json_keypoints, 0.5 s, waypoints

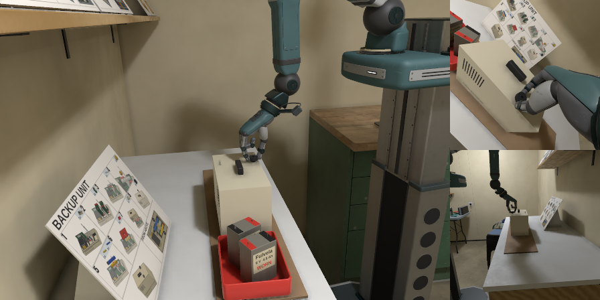R 482 31 187, 0 0 -100, 100 4 0, 9, tips 14 31 125, 16 65 125, 7 45 69. Camera 785 1007 587, -20 -92 -35, -97 23 -5
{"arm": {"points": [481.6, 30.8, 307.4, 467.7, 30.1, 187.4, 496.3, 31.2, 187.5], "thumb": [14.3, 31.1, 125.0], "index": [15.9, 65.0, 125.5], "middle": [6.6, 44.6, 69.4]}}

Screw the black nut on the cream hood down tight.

{"arm": {"points": [481.2, 30.4, 307.6, 464.3, 29.8, 187.5, 499.1, 31.3, 187.7], "thumb": [7.8, 27.5, 124.5], "index": [22.9, 69.0, 125.6], "middle": [6.6, 44.6, 68.6]}}
